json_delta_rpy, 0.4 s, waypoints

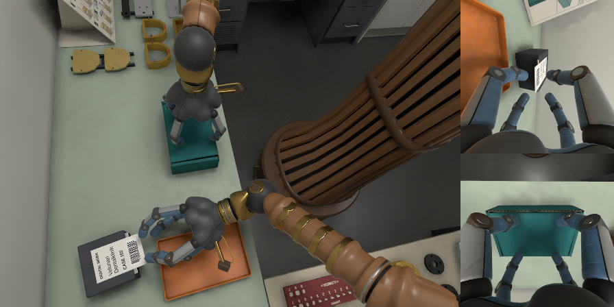R 688 21 953, 1 0 -100, 70 71 1, 108, tips 0 -64 179, 63 0 179, 0 63 179, -64 0 179. L 830 325 933, 92 17 -34, 11 74 67, 60, tips 0 40 179, 39 0 179, 0 -40 179, -39 0 179. Base. Camera 744 397 1624, -19 -37 -91, -97 20 12

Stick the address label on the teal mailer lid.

{"right": {"position": {"x": 6.9, "y": -2.9, "z": -10.6}, "rotation": {"roll": -0.1, "pitch": -1.2, "yaw": 0.0}, "thumb": {"thumb_x": 0.0, "thumb_y": -0.3, "thumb_z": 0.0}, "index": {"index_x": 0.4, "index_y": 0.1, "index_z": 0.1}, "middle": {"middle_x": 0.0, "middle_y": 0.4, "middle_z": 0.0}, "ring": {"ring_x": -0.4, "ring_y": 0.1, "ring_z": 0.0}}, "left": {"position": {"x": -0.1, "y": -0.1, "z": -0.1}, "rotation": {"roll": -0.1, "pitch": 0.0, "yaw": 0.0}, "grip": 0.31, "thumb": {"thumb_x": 0.0, "thumb_y": -0.2, "thumb_z": 0.2}, "index": {"index_x": 0.0, "index_y": 0.0, "index_z": 0.3}, "middle": {"middle_x": 0.0, "middle_y": 0.4, "middle_z": 0.5}, "ring": {"ring_x": 0.0, "ring_y": 0.0, "ring_z": -0.3}}}
